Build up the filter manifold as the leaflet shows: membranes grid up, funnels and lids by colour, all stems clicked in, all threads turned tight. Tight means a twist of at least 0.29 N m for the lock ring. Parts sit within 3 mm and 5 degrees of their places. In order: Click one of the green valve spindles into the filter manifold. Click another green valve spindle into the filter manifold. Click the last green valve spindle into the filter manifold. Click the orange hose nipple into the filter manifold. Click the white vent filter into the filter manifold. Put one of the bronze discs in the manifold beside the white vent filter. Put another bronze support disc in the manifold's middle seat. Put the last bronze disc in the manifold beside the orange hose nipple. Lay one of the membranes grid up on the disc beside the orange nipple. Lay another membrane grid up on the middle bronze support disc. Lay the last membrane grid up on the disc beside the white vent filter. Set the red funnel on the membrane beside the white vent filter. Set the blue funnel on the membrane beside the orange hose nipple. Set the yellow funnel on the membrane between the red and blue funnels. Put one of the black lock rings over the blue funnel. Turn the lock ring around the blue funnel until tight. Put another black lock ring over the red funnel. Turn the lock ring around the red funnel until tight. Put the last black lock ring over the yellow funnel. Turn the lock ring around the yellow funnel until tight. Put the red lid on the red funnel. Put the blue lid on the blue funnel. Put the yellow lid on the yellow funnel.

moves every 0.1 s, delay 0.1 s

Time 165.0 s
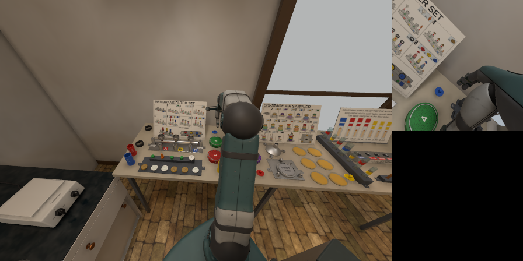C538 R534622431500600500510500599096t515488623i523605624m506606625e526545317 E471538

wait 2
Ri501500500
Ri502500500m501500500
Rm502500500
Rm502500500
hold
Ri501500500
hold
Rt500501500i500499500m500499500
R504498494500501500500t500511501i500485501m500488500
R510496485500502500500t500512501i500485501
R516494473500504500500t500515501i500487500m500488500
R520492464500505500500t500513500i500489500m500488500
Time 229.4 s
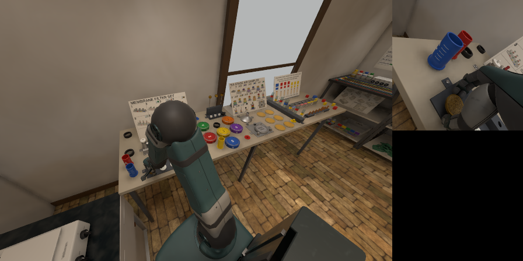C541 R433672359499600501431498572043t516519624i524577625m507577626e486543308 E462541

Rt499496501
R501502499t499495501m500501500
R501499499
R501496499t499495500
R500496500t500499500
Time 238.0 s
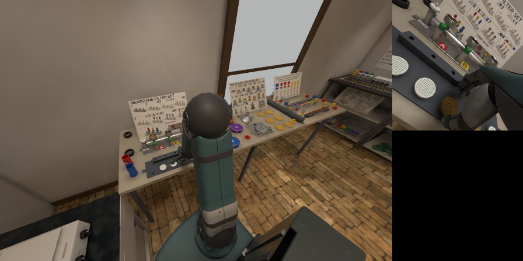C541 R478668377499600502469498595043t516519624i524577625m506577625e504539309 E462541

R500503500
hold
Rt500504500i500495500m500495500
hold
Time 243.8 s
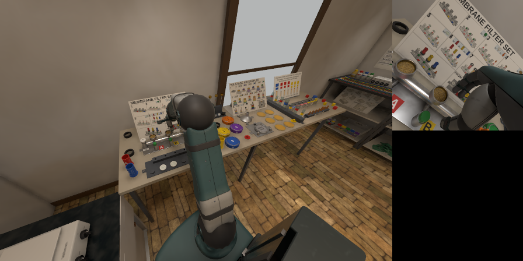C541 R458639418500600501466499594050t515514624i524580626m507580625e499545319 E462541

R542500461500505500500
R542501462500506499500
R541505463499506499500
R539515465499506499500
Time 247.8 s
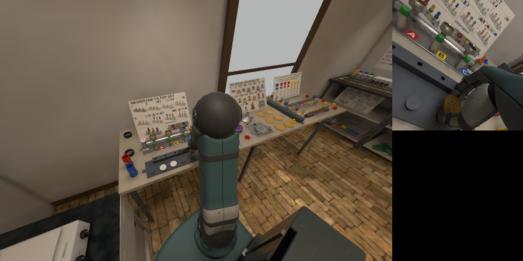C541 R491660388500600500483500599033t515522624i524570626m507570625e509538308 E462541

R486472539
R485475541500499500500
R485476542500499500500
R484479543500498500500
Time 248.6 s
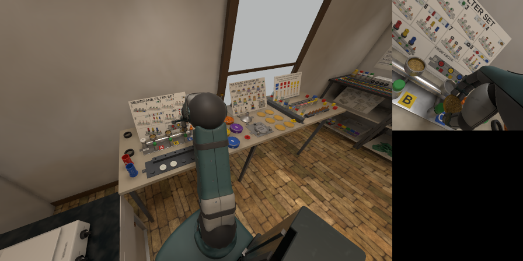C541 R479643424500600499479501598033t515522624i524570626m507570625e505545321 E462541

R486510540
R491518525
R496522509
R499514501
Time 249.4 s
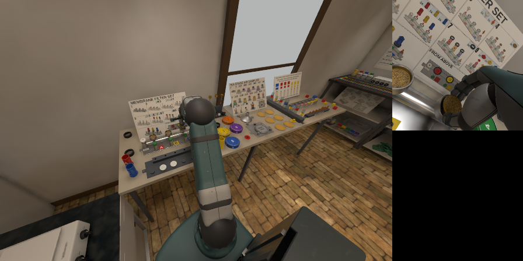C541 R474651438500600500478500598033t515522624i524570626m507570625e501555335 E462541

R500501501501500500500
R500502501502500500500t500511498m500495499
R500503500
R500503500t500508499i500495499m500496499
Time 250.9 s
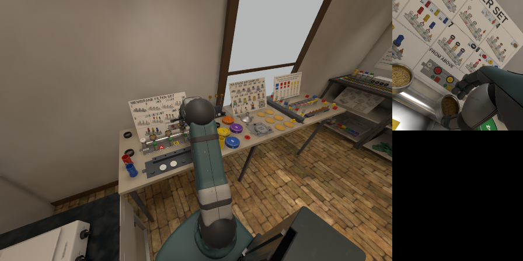C541 R474652438500600502478498597043t516517625i524576626m507575625e501556336 E462541

R504474495498501500500t500497500i500504500m500504500
R512470484
R521474472499502500500
R528484463499504500500
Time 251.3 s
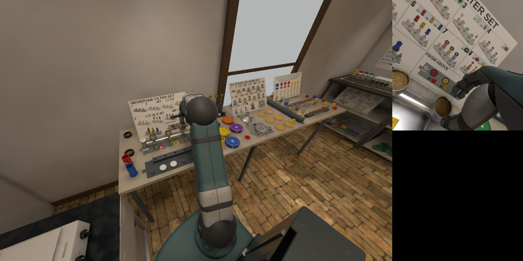C541 R476644435500600501479499598048t515516625i524579626m507578625e503551330 E462541

R532494458500504500500t500499500
R533500457500505500500
R533501457499505500500
R533502457499505500500
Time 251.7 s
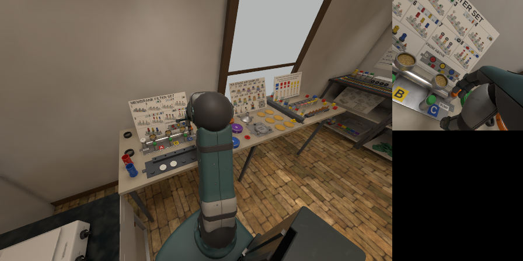C541 R488639418500600501485499599050t515514625i524580626m507579625e508541315 E462541

R533506458499506500500
R530517461499506500500
R527529467499505499500
R522539475499504499500
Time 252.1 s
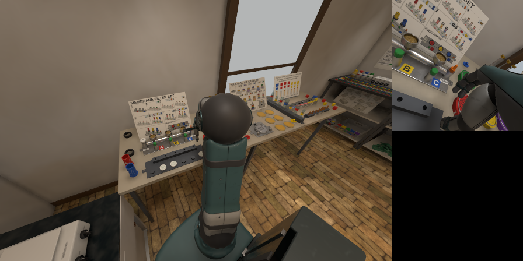C541 R501643400499600501494499600050t515514625i524580626m507579625e512536302 E462541

R516544481499503500500
R510540488499502500500
R506530493500501500500
R504516497
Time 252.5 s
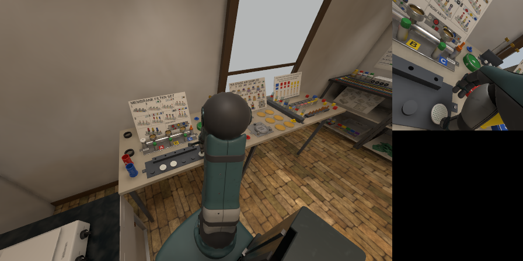C541 R508660391500600500498500600050t515514625i524580626m507579625e513538308 E462541

R502506499
hold
hold
R499506500501500500500t500501500i500499500
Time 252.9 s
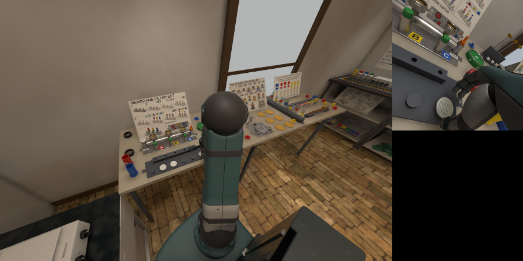C541 R509664390500600500499500600050t515514625i524580626m507579625e513540311 E462541

R497513500502499500500t500505499i499497499m500498499
R497516500t500501500i500499500m499500500
R499513500t500504500i500498500m500498500
R500507500t500499500i500500501m500499500
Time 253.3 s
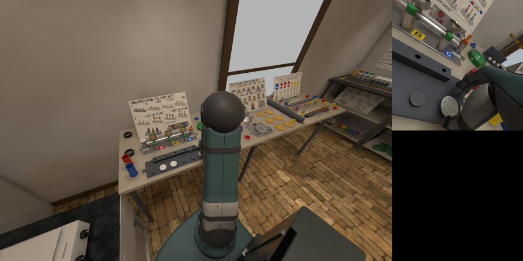C541 R508669390500600502498498600046t515517624i524578625m507578625e513541315 E462541

Ri500499500m500499500
R500500500
R500500500t500505500i500493499m500496500
Rt500505500i500494500
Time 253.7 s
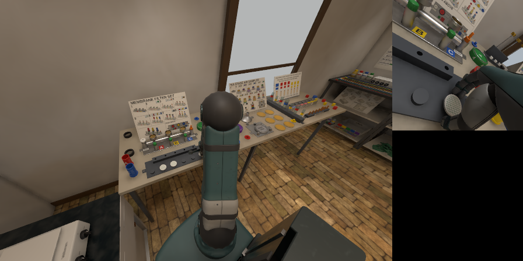C541 R508671391500600502498498600046t515516624i524577626m506578625e513542317 E462541

Ri500495500m500495500
Rt500504500i500495500m500496500
Ri500494500m500496500
Rt500499500i500499500m500496500
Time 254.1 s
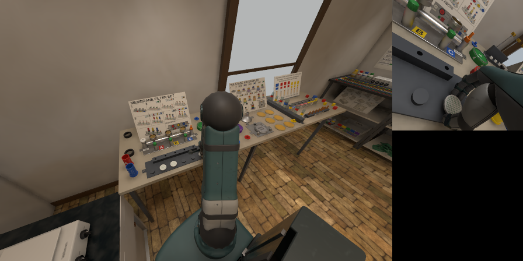C541 R508671391500600502498498600036t515520624i524571626m506572625e513542317 E462541

Rm500499500
Rt500505499i499497499
Rt501511498i499494499m500499499
Rt500510499i499495499
Rm500497499
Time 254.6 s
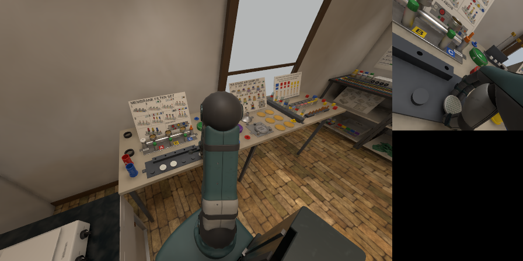C541 R508671391500600502498498600034t515521624i524570626m506571625e513542317 E462541

Ri499495499
Rt501508499
hold
Ri500494499
R500498500
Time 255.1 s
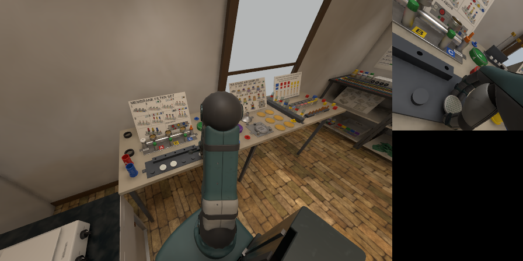C541 R508671391500600502498498600034t515521625i524570626m506571625e513542317 E462541

R499488502499500500500
R496477506498499500500
R490470514498498500500
R483467522499496500500
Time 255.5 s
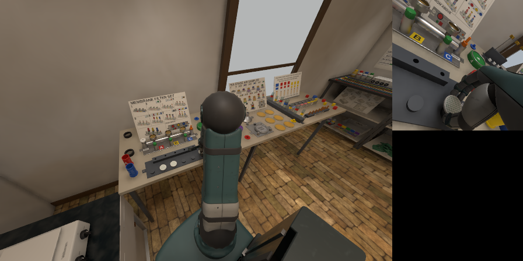C541 R507664392500600500497500600034t515521625i525569626m506571625e513540313 E462541

R478469530500495500500t501509498
R475472534500495500500m500497499
R473475535500495500500t502510498
R473477535500495500500
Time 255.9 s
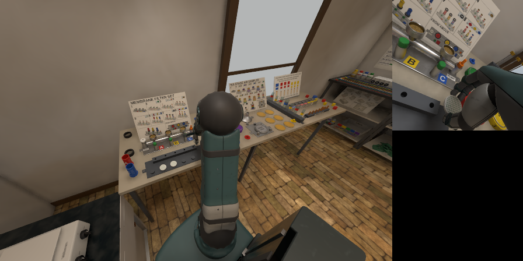C541 R498651406500600500490501599033t515521624i525569626m506571625e511540311 E462541

R472480537501495500500
R470484538501496501500
R470490540500496501500t501510498i499494498
R470496540500496500500i498493498m500496499
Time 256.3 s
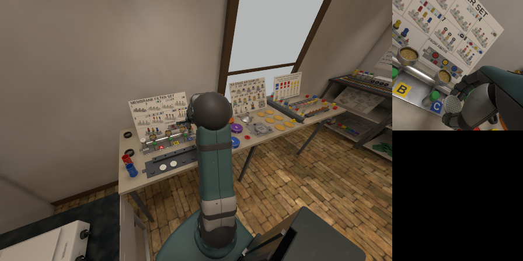C541 R486643422500600499483501599033t516521624i525569626m506571625e507543319 E462541

R471504538501496500500
R473510533501497500500
R483518521501498501500
R493522508
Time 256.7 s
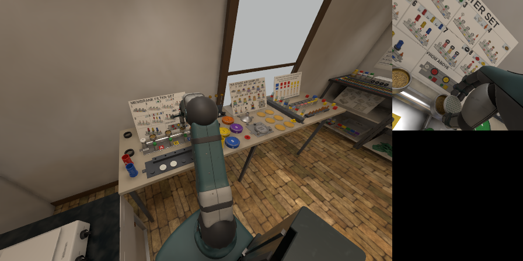C541 R474645437500600499478501598033t516521624i524569625m506570625e502552332 E462541

R499515501
hold
hold
hold
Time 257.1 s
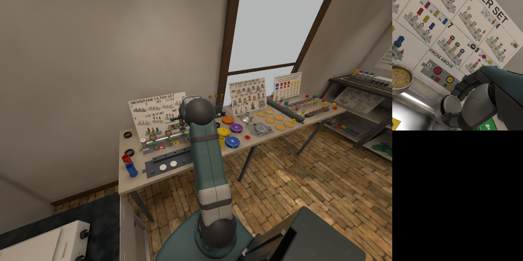C541 R474651438500600500478500598033t516521624i524569625m506570625e501556335 E462541

R500501501501500500500
R500502501502500500500
R500503501502500500500
R500502500t500508499i500495499m500498500
Rt500503500i500498500m500499500
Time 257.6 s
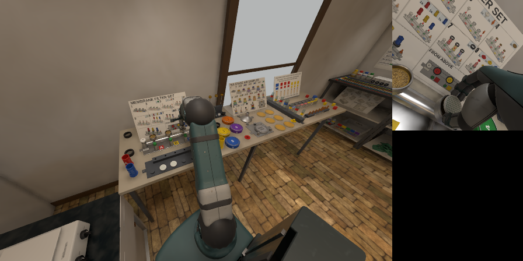C541 R474651439500600502478498597033t516521624i524569625m506570625e501556335 E462541

Rt500499500i500501500m500501500
R500500500t500497500i499503500m500503500
Rt500496500i500504500m500504500
Ri500503500
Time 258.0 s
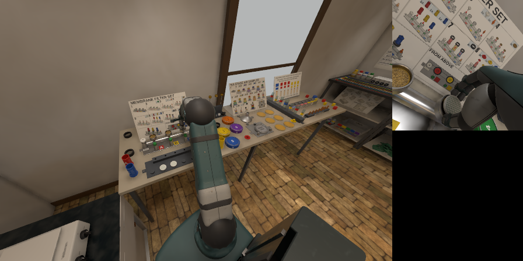C541 R474652438500600502478498597037t515519625i524571626m506572625e501556335 E462541

Rt500499500i500503500
Rm500501500
Ri500502500
Rm500501500
hold
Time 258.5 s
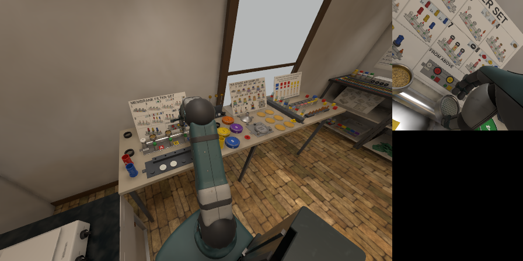C541 R474652438500600502478498597043t515517624i524576626m507575625e501556335 E462541

hold
R500488499499500500500
R499476495498500500500t500497500i500504500m500504500
R497470482498499500500
R495473468499498500500t500497500
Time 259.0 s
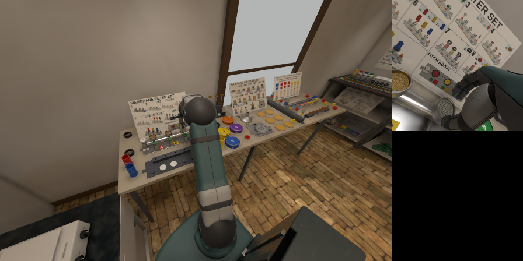C541 R473645437500600501478499597047t515516624i524578626m507578625e501554333 E462541

R494483456500497500500
R493494450500496500500
R492499448499495499500
R491500448499495499500
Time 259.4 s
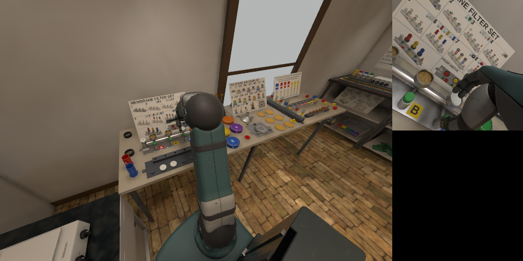C541 R471639418500600501473499596050t515514624i524580626m507580625e503544319 E462541

R491501448499495500500
R491501448499495500500
R491503448499494500500
R491508449499494500500
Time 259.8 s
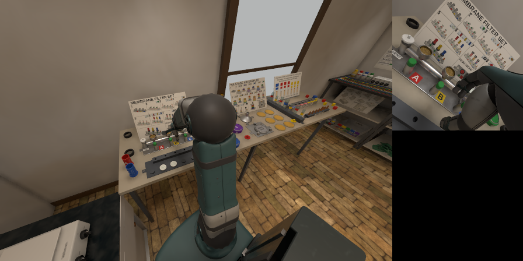C541 R467639395500600501465499594050t515514624i524580626m507580625e505537303 E462541

R491519454499494500500
R492531461499495500500
R493539469499496500500
R495542476499496500500
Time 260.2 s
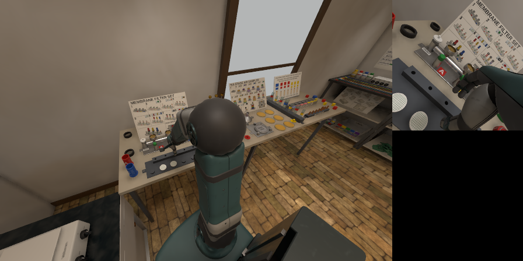C541 R465649377500600501458499591050t515514624i524580626m507580625e507535295 E462541

R496538484
R497529491
R499516495
R499505498
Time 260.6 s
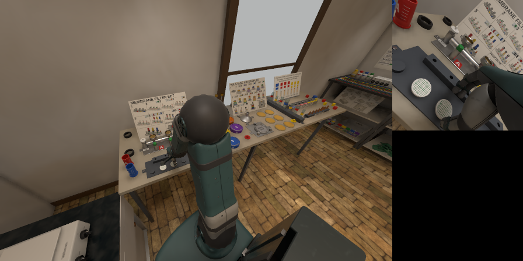C541 R464664371500600500455500589050t515514624i524580626m507580625e502538303 E462541

hold
hold
R500507501501500500500t500502500i500499500
R500513501502500501500t500506500i500497500m500498500
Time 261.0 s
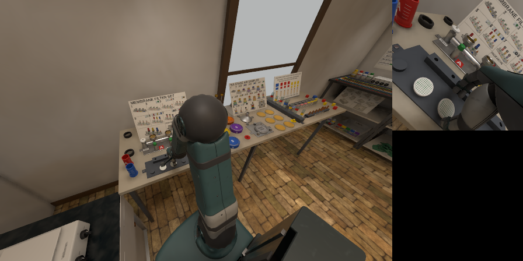C541 R463664371500600500455500589050t515514624i524580626m507580625e501538304 E462541

R500516500502500501500t500501500i500499500m499500500
R500514499i500499500m500498500
R500508500t500498500m500499500
hold
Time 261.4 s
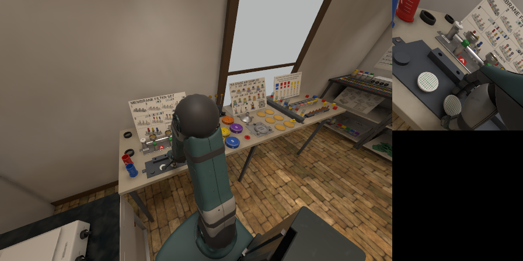C541 R463671371499600502455498589047t515516624i524578626m506578625e499540309 E462541

hold
Rt500505500i500495500m500495500
hold
Rt500505500i500495500m500495500
Rt500504500i500494500m500495500
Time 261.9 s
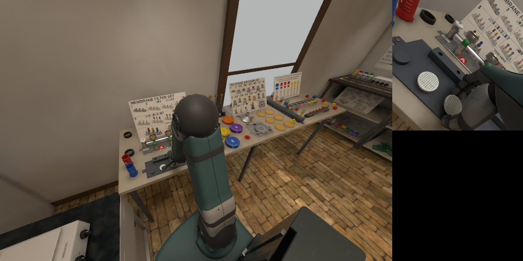C541 R463671371499600502455498589040t515519625i524574626m506574625e498541310 E462541

Rt500504500i500494500m500495500
Rt500499500i500497500m500499500
Rt500504499i500499499m500499499
Rt501509498i500498499m500498499
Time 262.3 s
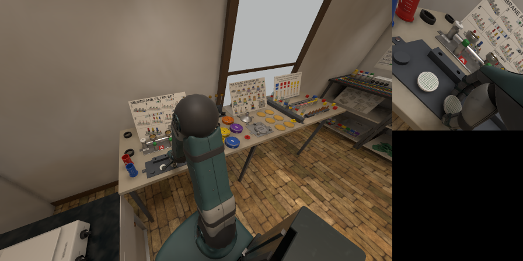C541 R463671371499600502455498589035t515520625i524570626m506571626e498541310 E462541

Rt501513498i499496499m500496499
Rt501511498
Ri499494499m500495499
Rm500494498
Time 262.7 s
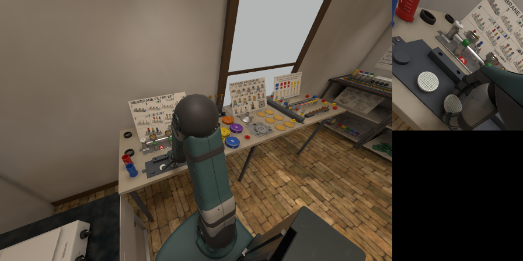C541 R463671371499600502455498589034t516523624i524571625m506571625e498541310 E462541

Rt500510498
R500498500
R500488502499500499500
R499477506498500499500
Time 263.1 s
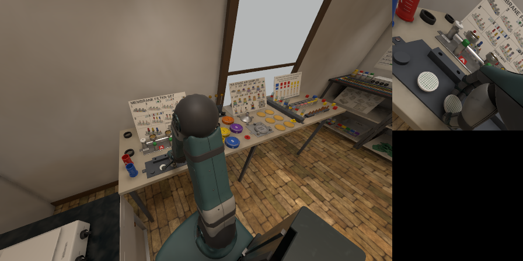C541 R463670371499600502455498589033t516522624i524570625m506571625e499540310 E462541

R496468516
R493465526499501500500
R491467534499502500500
R490470539500502500500
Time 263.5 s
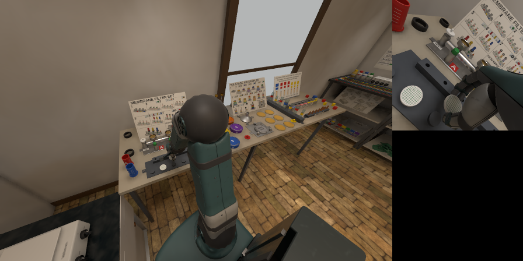C541 R462658378500600500456500590033t516522624i524570625m506571625e502538303 E462541

R489473542500502500500
R488476542
R488481544501502500500
R488486547
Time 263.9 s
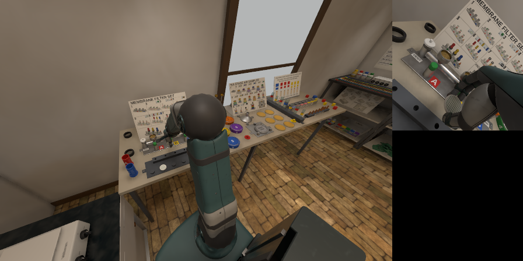C541 R457646395500600499458501591033t515522624i524570625m506571625e501539307 E462541

R488493548501502500500
R488498548
R488504546501501500500
R489510542501501500500
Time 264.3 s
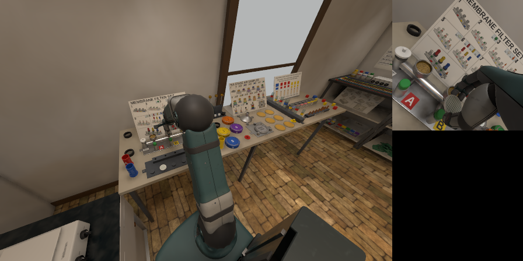C541 R451642415500600500460501592033t515522624i524570625m506571625e496546320 E462541

R493518526
R498522510501501501500
R500515501
hold
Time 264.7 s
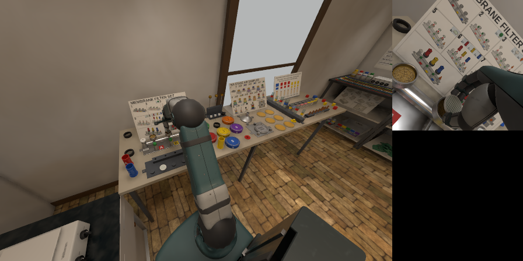C541 R448649427500600500462500592033t515522624i524570625m506571625e493554331 E462541

hold
hold
R500501501501500500500
R500503501502500501500
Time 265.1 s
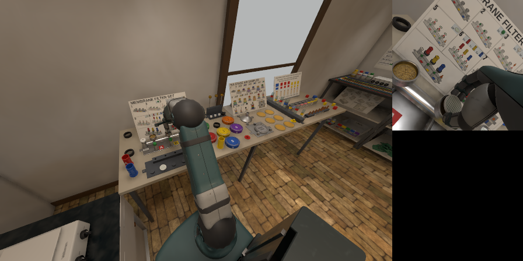C541 R448651427500600500462500592033t515522624i524570625m506571625e492554331 E462541

R501503500
R501503500t500508499i500496499m500496499
Rt500503500i500499500m500499500
Rt500499500i500501500m500501500
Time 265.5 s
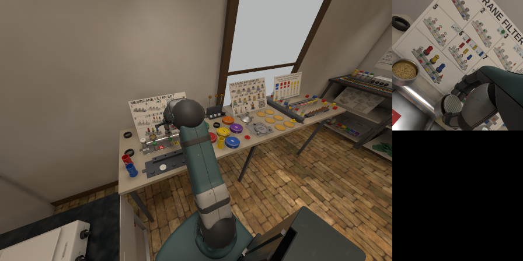C541 R448652428499600502462498592034t515522624i524570625m506571625e492554331 E462541

Rt500497500i500504500m500504500
Rt500497500i500504500m500504500
hold
Ri500502500
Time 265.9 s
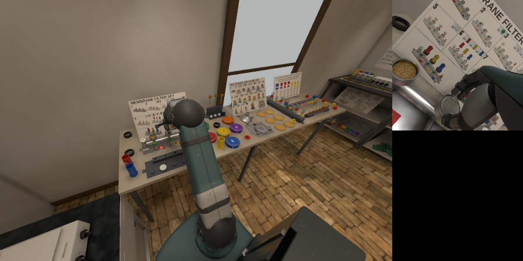C541 R448652428499600502462498592041t515519625i524574626m506575625e492554331 E462541

hold
hold
hold
R500486498499500499500m500501500
R500473493498499499500t500496500i500504500m500505500
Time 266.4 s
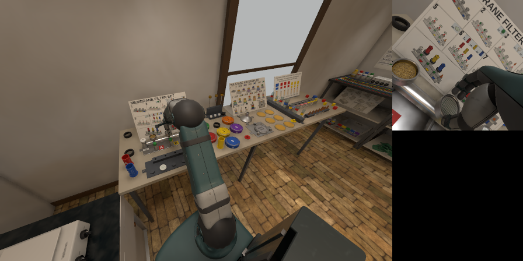C541 R449652427499600502462498592042t515518625i524575626m506575625e492555331 E462541

R500470478499498499500
R500475462499497500500
R499484451500496500500m500501500
R499494446500496500500
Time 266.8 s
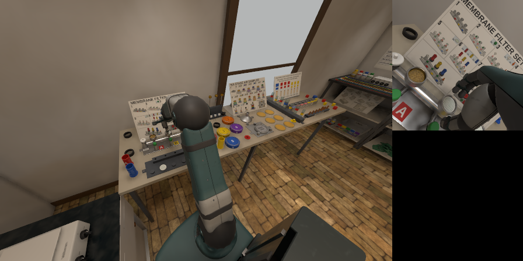C541 R448640416500600501459499591050t515515625i524579625m506580625e495547322 E462541

R499500444499495500500
R499501443499495500500
R499502443499494500500
R499505444499494499500
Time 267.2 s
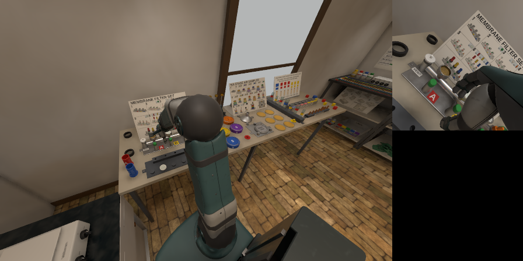C541 R449639392500600501452499588050t515514625i524579625m506580625e500539306 E462541

R498516448499494499500
R498528454499494500500
R498539463499495500500
R498545472499496500500
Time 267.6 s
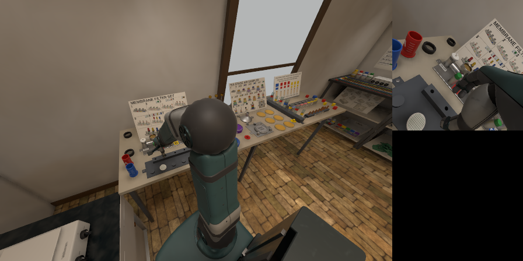C541 R448648372500600501444499583050t515514625i524579625m506580625e504536295 E462541

R498541482
R499532490499499500500
R500517495500499500500
R499506498
